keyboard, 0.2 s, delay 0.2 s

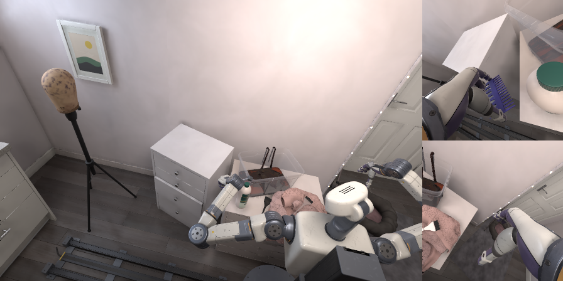R 914 850 766, 0 100 0, 20 0 98, 96, tips 15 -12 123, 21 106 124, 4 106 125, -13 107 122, -28 104 102. L 198 1106 839, 1 100 1, 35 0 -94, 64, tips 15 8 124, 16 -98 126, 6 -45 63, -10 -42 57, -22 -41 51. Base. Camera 1257, 6 65 76, 100 -9 0

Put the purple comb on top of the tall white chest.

L> a21 r13 w37 e5 x15
